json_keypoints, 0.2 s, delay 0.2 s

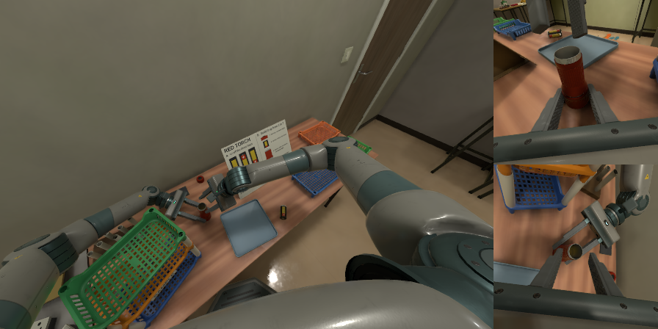R 504 66 135, 23 55 -80, 87 26 42, 54. L 512 89 19, -35 -81 -47, -92 40 0, 48. Base. Camera 132 -19 775, 64 -17 -75, -25 -97 0
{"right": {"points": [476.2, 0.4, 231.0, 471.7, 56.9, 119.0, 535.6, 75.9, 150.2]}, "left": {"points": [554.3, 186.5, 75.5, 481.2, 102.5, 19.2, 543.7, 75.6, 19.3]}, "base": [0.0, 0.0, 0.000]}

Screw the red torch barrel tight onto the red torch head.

{"right": {"points": [490.3, 31.0, 246.7, 487.9, 45.1, 122.0, 526.3, 101.6, 149.4]}, "left": {"points": [554.4, 186.5, 75.6, 485.9, 100.7, 19.2, 539.3, 77.8, 19.3]}}
